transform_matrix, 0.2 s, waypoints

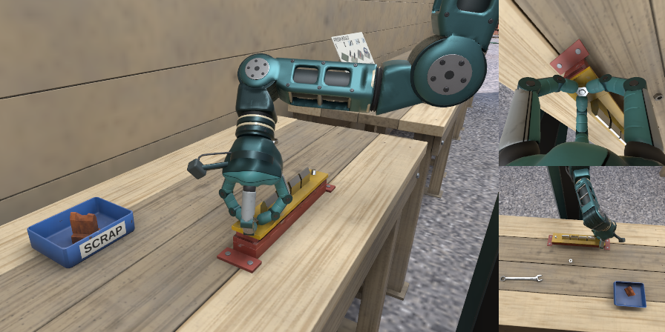R 371 31 47, 0 -1 -100, -1 -100 1, 15, tips 0 -15 136, 14 8 136, -13 8 136. Base. Camera 301 563 389, 13 -91 -40, -99 -15 1
matrix: 1.000 -0.010 -0.001 0.371 -0.010 -1.000 -0.006 0.031 -0.001 0.006 -1.000 0.047; gripper: 0.015; thumb: 0.000 -0.015 0.136; index: 0.014 0.008 0.136; middle: -0.013 0.008 0.136
base: 0.000 0.000 0.000

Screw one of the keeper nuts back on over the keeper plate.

matrix: 0.984 -0.176 0.001 0.371 -0.176 -0.984 -0.005 0.031 0.001 0.005 -1.000 0.047; gripper: 0.000; thumb: 0.000 -0.011 0.134; index: 0.009 0.006 0.134; middle: -0.009 0.004 0.133
base: -0.001 0.000 0.000
